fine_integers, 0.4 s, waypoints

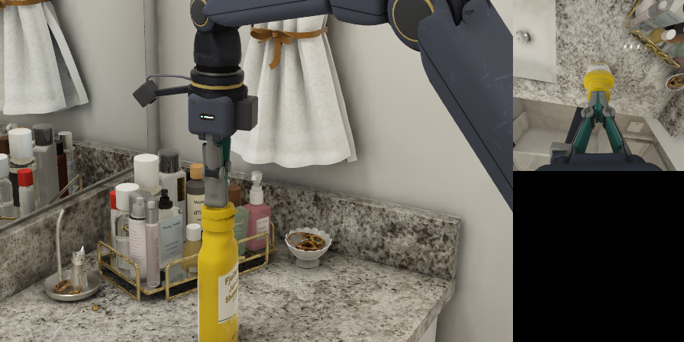R 590 -83 221, 1 0 -100, 23 -97 0, 0. Camera 66 756 604, 46 -82 -34, -87 -49 1
58982,-8287,22072,-31180,-3711,-140,0

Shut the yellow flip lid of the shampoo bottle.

59031,-8265,20545,-31174,-3713,-57,22
